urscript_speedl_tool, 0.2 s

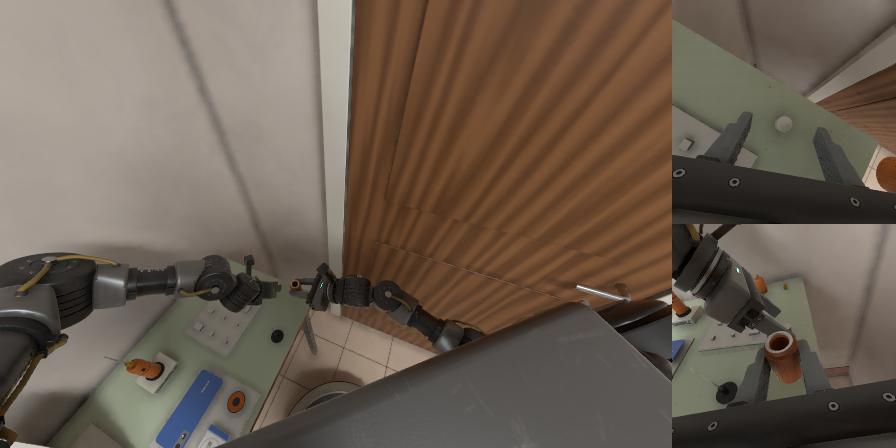R -125 663 319, -87 41 27, 29 0 96, 31. L -233 711 344, 3 87 49, 100 0 -7, 70. Base. Camera 774, 0 75 66, 100 0 0

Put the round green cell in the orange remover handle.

speedl(in_tool([0.000, 0.000, 0.000, 0.00, 0.00, 0.00]), a=5) # right
rq_move(254) # right
speedl(in_tool([0.001, 0.003, 0.046, 0.00, 0.00, 0.00]), a=5) # left
rq_move(93) # left
set_base([0.000, 0.000, 0.00])
